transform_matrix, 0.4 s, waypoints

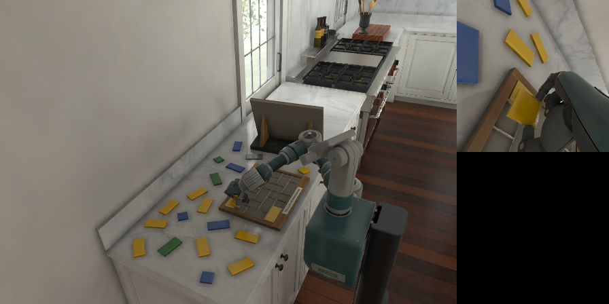R 517 -193 62, -1 -33 -94, 100 -2 -1, 26, tips 17 19 107, 16 75 107, 6 45 62, -10 42 56, -22 41 51. Base. Camera -98 814 1110, 45 -70 -55, -86 -51 -6
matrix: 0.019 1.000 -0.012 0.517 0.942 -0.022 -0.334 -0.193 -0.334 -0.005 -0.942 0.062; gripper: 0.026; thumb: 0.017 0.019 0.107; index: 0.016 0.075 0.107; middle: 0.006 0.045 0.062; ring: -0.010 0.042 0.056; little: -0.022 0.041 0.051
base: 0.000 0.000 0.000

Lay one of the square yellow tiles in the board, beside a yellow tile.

matrix: 0.014 1.000 -0.007 0.516 0.935 -0.016 -0.353 -0.216 -0.353 -0.002 -0.936 0.044; gripper: 0.010; thumb: 0.017 0.033 0.103; index: 0.018 0.060 0.102; middle: 0.006 0.045 0.063; little: -0.021 0.041 0.051
